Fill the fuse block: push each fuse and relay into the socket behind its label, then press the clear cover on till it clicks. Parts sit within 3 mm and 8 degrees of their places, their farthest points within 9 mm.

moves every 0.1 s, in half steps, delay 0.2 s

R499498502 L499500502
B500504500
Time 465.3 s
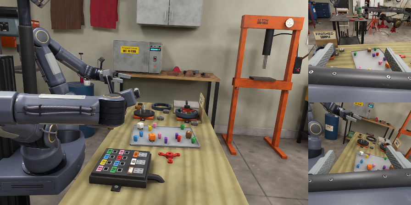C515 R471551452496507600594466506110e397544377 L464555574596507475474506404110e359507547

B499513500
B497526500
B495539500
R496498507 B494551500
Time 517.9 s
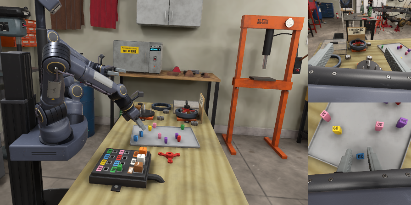C515 R490609530552581525544500410031e412523466 L450555638596507475474506404110e346507611

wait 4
R498510499
R498522499500498500500
R498530499
R499526502
R498520501
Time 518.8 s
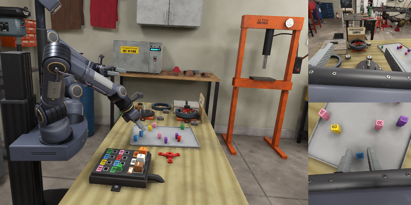C515 R490612530553581525544500410031e413523466 L450555638596507475474506404110e346507611

R498514501
hold
hold
hold
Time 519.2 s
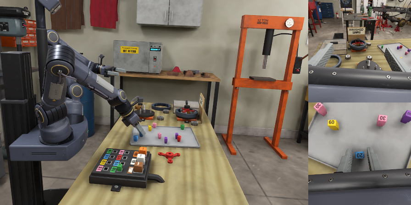C515 R490616530552581526544500410031e416525466 L450555638596507475474506404110e346507611

R500498500500500500469
hold
hold
hold
hold
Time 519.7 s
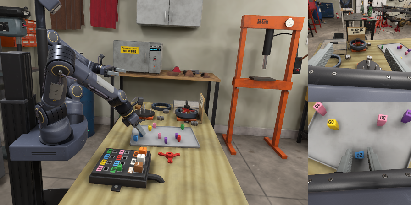C515 R490616530552581526544500410031e416525466 L450555638596507475474506404110e346507611

hold
hold
hold
R498488499
R498466499
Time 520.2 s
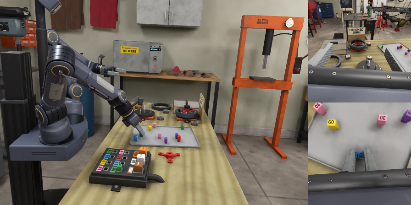C515 R490616530552581526544500410017e416525466 L450555638596507475474506404110e346507611

R496450480500504500500
R489446445500508500500
R485456412500514500500
R483470390500518500500e410476500
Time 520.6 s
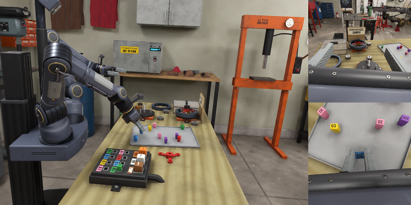C515 R490611528553581525543500410017e411522467 L451555638596507475474506404110e346507611

R481482382500522500500e418484503
R480490377500522500500e427490499
R480494377498524499500e435498495
R481494375498524499500e440508484
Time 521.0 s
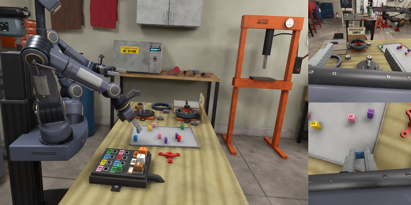C515 R487604511555581520535500406017e394517467 L450555638596507475474506404110e346507611

R481494375500524500500e444516479
R480494377500522500500
R480496377500522500500
R480494379500524500500
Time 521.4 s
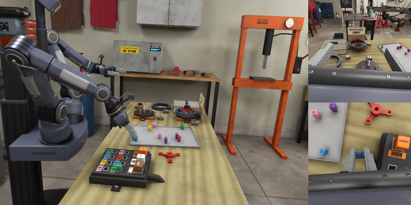C515 R483602483558581510517500401017e381519464 L450555638596507475474506404110e346507611

R481498382500524500500
R481504388498522499500e479516485
R485512404498518499500e489514488
R487520431498512499500
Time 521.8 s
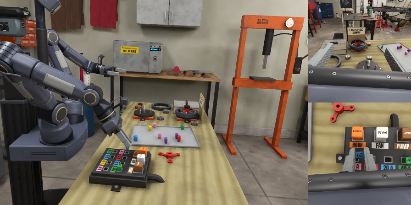C515 R480602461559581502503501400017e372524458 L450555638596507475474506404110e346507611

R494520465499506502500
R498510487
hold
hold
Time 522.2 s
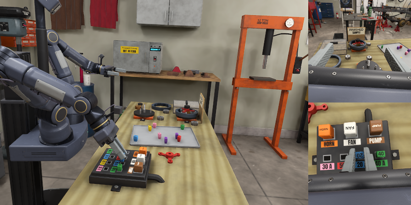C515 R477605444559581496492500400017e371528455 L450555638596507475474506404110e346507611

hold
hold
hold
R499498504
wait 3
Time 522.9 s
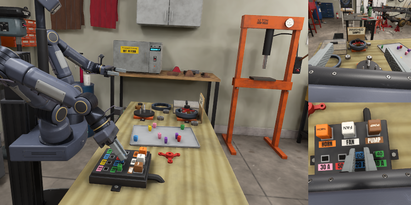C515 R477606443558581495492500400017e371528455 L450555638596507475474506404110e346507611

R502502501
R502506501
R502510501
R499514502
R499516502
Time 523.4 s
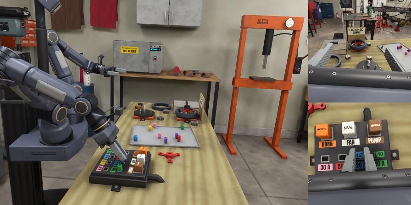C515 R477606443558581495492500400017e372528455 L450555638596507475474506404110e346507611

R498518501
R500520500500500500500
R500520500
R499516502
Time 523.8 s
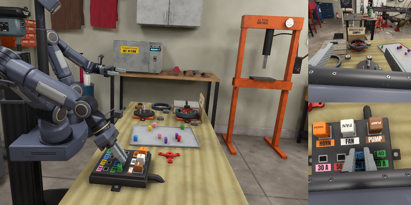C515 R477609443558581495492500400017e373528454 L450555638596507475474506404110e346507611

hold
hold
R500506500
R499498502
hold
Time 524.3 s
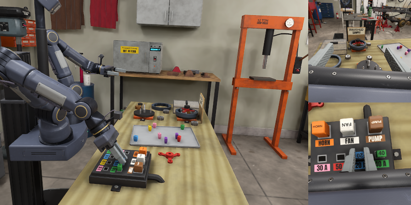C515 R477610443559581495492500400017e373528454 L450555638596507475474506404110e346507611

R501496502
hold
hold
R499496502501500498510
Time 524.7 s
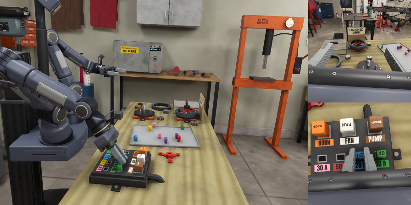C515 R477610443558581495492500400017e373528454 L450555638596507475474506404110e346507611

hold
hold
hold
hold
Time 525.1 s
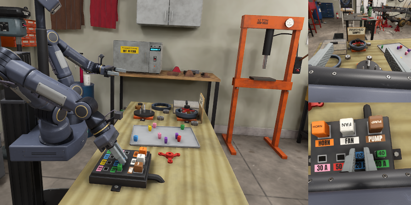C515 R477610443558581495492500400017e372528454 L450555638596507475474506404110e346507611

hold
R499488502
R501468502
R506454523
R513456560498502499500
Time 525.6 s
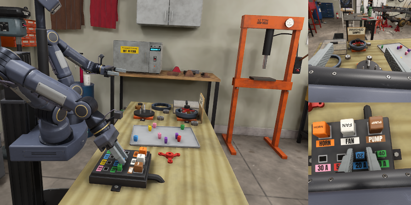C515 R477609443558581495492500400027e372528454 L450555638596507475474506404110e346507611

R522468594498504499500e536434569
R528486610500506500500e555430583
R528500609500506500500e556444577
R525504599500504500500e549462559
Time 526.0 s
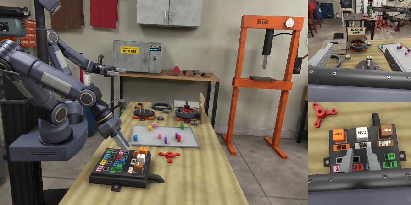C515 R480600454559581494490499400027e374520463 L450555638596507475474506404110e346507611

R522502588501504498500e539478537
R521502583e533492514
R520502581501504498500e531508486
R521502583e539520468
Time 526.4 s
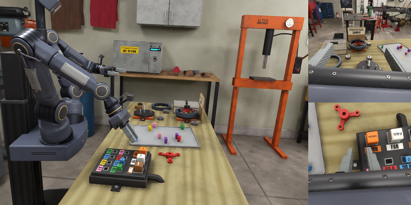C515 R485601474559581492486499401027e385511476 L450555638596507475474506404110e346507611

R523502597502504501500e557530456
R526504608502506501500e580540457
R530502617501506498500e602546466
R530502617501506498500
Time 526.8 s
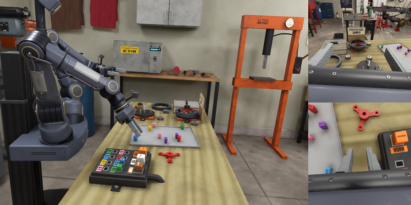C515 R489602491558581490484500401027e393514471 L450555638596507475474506404110e346507611

R530502617501506498500
R528502617
R528502617501504498500
R528502617501504498500e609542560
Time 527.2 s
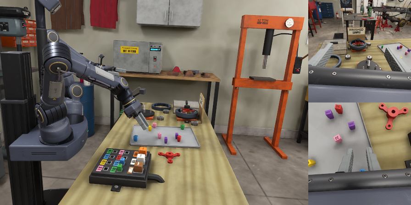C515 R496603515558580488479500402027e416524467 L450555638596507475474506404110e346507611

R528502617500506500500e602542572
R526504614e590538583
R526508610501504498500e576534589
R524514601501504498500e564534588
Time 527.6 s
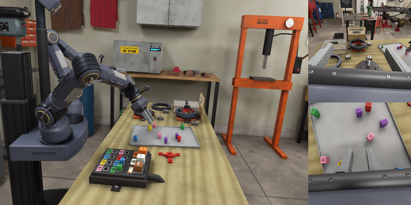C515 R502604539558580485476500403027e438532479 L451555638596507475474506404110e346507611

R517522576501504498500e546532568
R508526542
R503520518
hold
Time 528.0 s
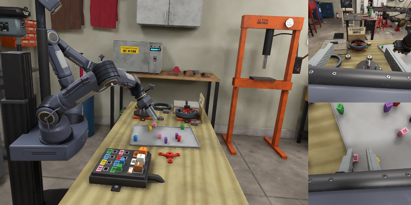C515 R507606557558580484473499404027e451539496 L451556639596507475474506404110e346507611

hold
hold
hold
hold
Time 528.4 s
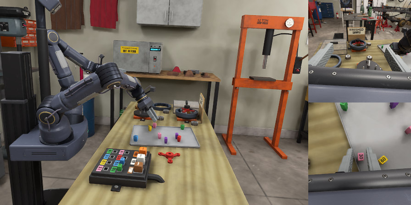C515 R508609561558580483473500404027e453541499 L450555639596507475474506404110e346507611

R497498497
hold
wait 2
R499510498500502500500
R499522498
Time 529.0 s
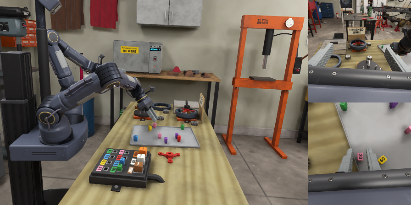C515 R507609561558580483473500404027e453540498 L451555638596507475474506404110e346507611

R498528499500502500500
R496526499
R496520499
R498514499
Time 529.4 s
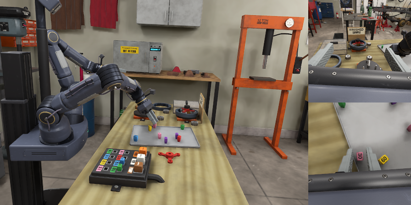C515 R507614561558580483472500404027e454542499 L451555638596507475474506404110e346507611

hold
hold
hold
R498498499500500500473
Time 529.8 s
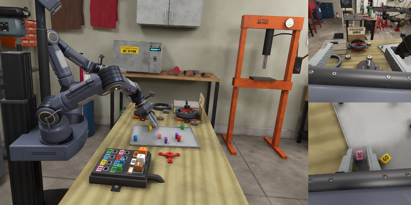C515 R507616561558580483472500404027e455543499 L451555638596507475474506404110e346507611

hold
hold
hold
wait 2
R498494499
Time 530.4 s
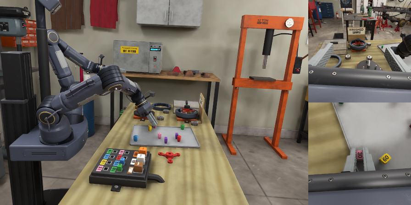C515 R507616561558580483472500404013e455543499 L451555638596507475474506404110e346507611

R498478499
R496458493500502500500
R488446463500510500500
R476450428500518500500
R467464400500528500500e453464440
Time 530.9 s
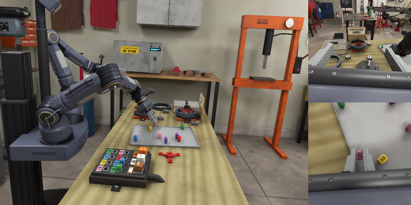C515 R507611560558580482471500404013e454541499 L451555639596507475474506404110e346507611

R462478389500532500500e451468440
R461490384500536500500e448470443
R460492382500536500500e445470448
R458494381499536502500e440470451
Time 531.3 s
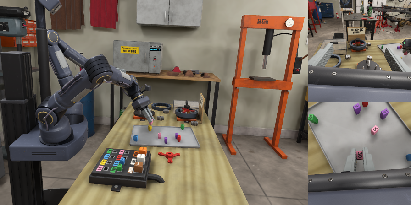C515 R501604540554580472453500412013e445534488 L451555638596507475474506404110e346507611

R458494383499536502500e438470456
R459496386498536499500e436472462
R459496386498536499500e433472467
R458494383500536500500e429472473
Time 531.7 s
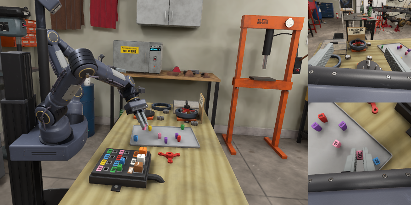C515 R492604516544580459432500427013e432527478 L451555638596507475474506404110e346507611

R457494385500536500500
R457494385500536500500
R457496385499536502500
R457494385500536500500
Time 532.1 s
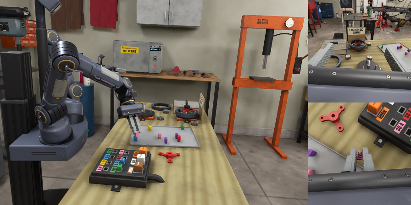C515 R485603495534580450417501443013e418521472 L450555638596507475474506404110e346507611

R458494387500536500500
R458494387498534499500
R457494387500536500500e463490499
R458496389500534500500e471496498
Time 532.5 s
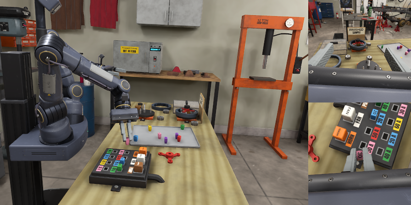C515 R476602468519580443405500469013e405516472 L450555638596507475474506404110e346507611

R457498387500536500500
R461502392498534499500
R463508401498532499500
R470518426499524502500
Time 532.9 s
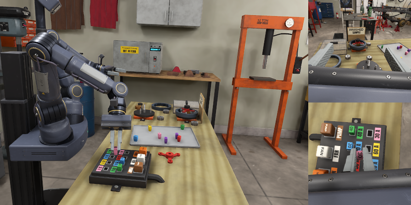C515 R467602445504580440400500494013e398515472 L450555638596507475474506404110e346507611

R481522453500514500500
R492514479
hold
hold
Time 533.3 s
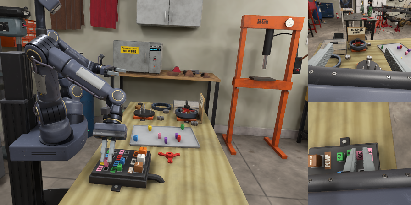C515 R462605431495580440400500509013e399516469 L450555638596507475474506404110e346507611

hold
hold
hold
R499500504
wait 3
